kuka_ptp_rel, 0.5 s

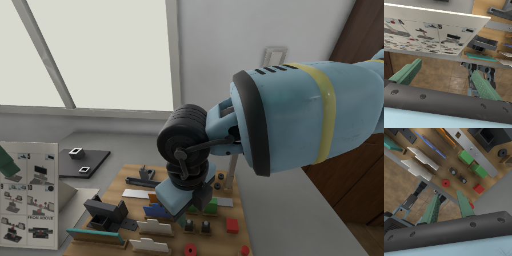R joints 151 4 -106 105 -61 71 35, 377 49 980, 0 0 -100, 83 -55 0, 38. L joints 49 118 -6 114 120 -93 18, 347 478 1079, 0 0 -100, 0 -100 0, 110. Torso joints 373. Base. Head 10 31. Camera 215 15 1298, 84 14 -52, 17 -99 0

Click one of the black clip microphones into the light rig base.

R: PTP_REL {A1 -0.23, A2 -4.38, A3 -9.22, A4 -3.80, A5 1.47, A6 -8.11, A7 31.12}
L: PTP_REL {A1 -0.11, A2 -0.04, A3 0.00, A4 0.03, A5 -0.06, A6 0.07, A7 0.04}
